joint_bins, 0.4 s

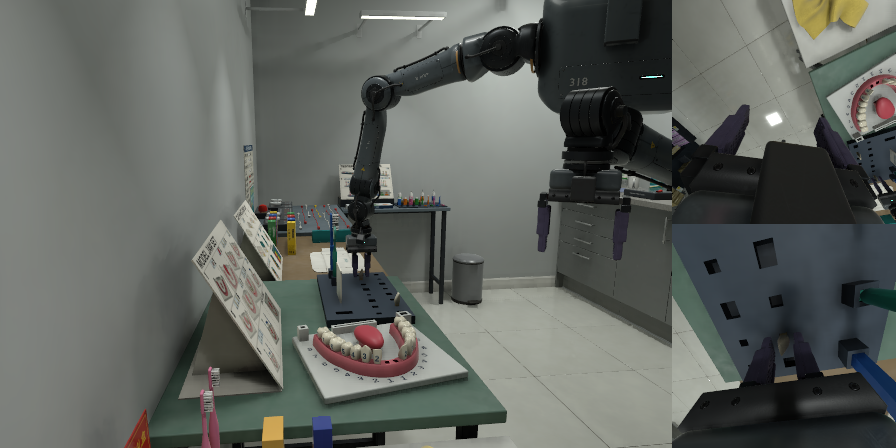R joints 1 82 -99 74 7 8 -124, -1 -661 45, -1 -1 -100, 59 -81 0, 28. L joints 23 -10 -37 91 15 -115 24, 462 -33 299, 0 0 -100, 0 -100 0, 94. Torso joints 680. Base. Camera 1256 -13 467, -85 -50 -18, -51 86 -1

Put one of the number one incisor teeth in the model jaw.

128 126 128 125 129 130 129 1 128 128 128 128 128 128 128 255 128 128 128 128
